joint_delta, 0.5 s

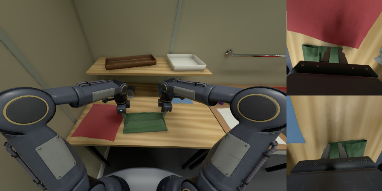R joints -12 25 8 96 -24 68 -64, 454 -135 36, 0 0 -100, -100 -6 0, 25. L joints -16 24 4 98 -22 66 -56, 440 124 35, 0 0 -100, 100 6 0, 25. Torso joints 309. Base. Head 0 42. Camera 56 0 550, 74 0 -67, 0 -100 0

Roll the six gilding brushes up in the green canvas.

R506523497480496494493500 L494532475460508499478500 B500500500 E500500
